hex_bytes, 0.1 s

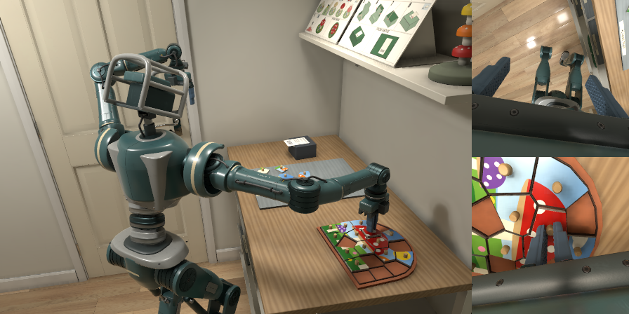R 411 793 999, 0 100 -1, 75 1 66, 11. L -271 446 1502, 0 100 0, 86 0 -52, 110. Base. Camera 834, -3 44 90, 100 7 0

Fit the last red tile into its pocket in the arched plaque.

7FD80482D800800800FFF800800800800800800000800800800
